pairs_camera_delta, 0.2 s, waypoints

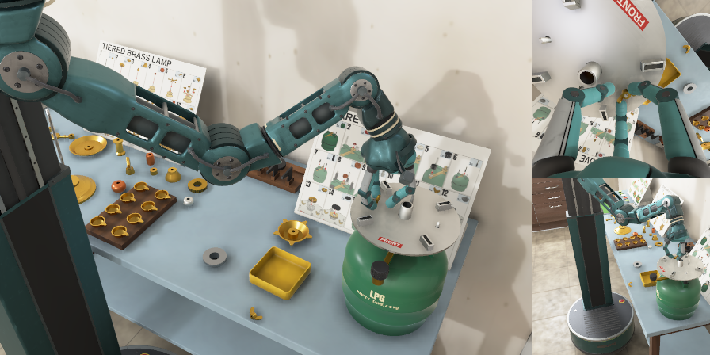R 224 42 1017, 0 79 61, -93 -22 29, 24, tips 0 -20 152, 17 10 152, -18 11 153. Base. Camera 928, 0 -80 -61

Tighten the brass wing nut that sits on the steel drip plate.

position x=-1 y=+1 z=-2 rotation rx=-0.2 ry=+12.7 rz=+10.1 grip=-1 thumb thumb_x=+0 thumb_y=+0 thumb_z=+0 index index_x=+0 index_y=+0 index_z=+1 middle middle_x=+1 middle_y=+0 middle_z=-1 | base forward=+0 left=+0 turn_left=+0.0
